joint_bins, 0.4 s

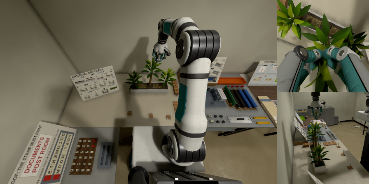R joints -2 35 77 0 68 -58, 686 26 479, -1 0 -100, 50 87 0, 11, tips 0 -13 146, 12 -4 146, 8 11 146, -8 11 146, -13 -4 146. Torso joints 866. Base. Head 0 57. Camera 13 187 1048, 54 0 -84, 0 -100 0

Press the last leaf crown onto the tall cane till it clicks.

119 146 107 129 130 135 0 128 128 128 128 128 128 128 128 128 128 128 128 128 128 128 128 128 128 128 128 128
